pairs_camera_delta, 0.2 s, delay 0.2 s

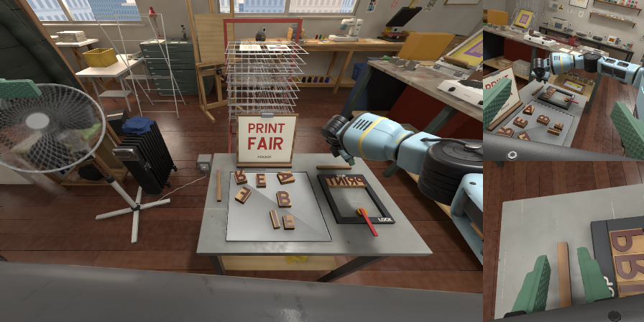R 453 -6 680, 62 51 60, 12 69 -71, 31. L -277 -58 179, 95 -17 26, 30 68 -67, 110. Base. Camera 542, 0 -71 -71

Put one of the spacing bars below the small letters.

R: position x=+2 y=+1 z=+4 rotation rx=+0.0 ry=+2.8 rz=+2.8 | L: position x=+0 y=+0 z=+0 | base forward=+0 left=+0 turn_left=+0.0
